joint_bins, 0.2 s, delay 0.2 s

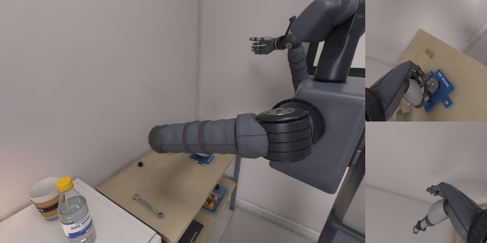R joints 57 61 2 128 38 -96 138, 495 -406 612, 95 30 6, 31 -91 -26, 96, tips 15 -12 123, 21 106 124, 4 106 125, -13 107 122, -28 104 102. L joints 74 23 -101 90 74 -34 -15, 514 -48 45, 18 -1 -98, -11 99 -3, 2, tips 18 -33 106, 18 -57 109, 6 -44 67, -10 -42 60, -21 -40 55. Torso joints 698. Base. Camera -45 624 603, 68 -62 -39, -67 -74 -1

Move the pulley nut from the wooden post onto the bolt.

128 128 128 128 128 128 128 255 128 128 128 128 128 128 128 128 128 128 128 128 128 128 128 125 130 129 128 128 133 127 0 128 128 128 128 128 128 128 128 128 128 128 128 128 128 128 128 128 128 128
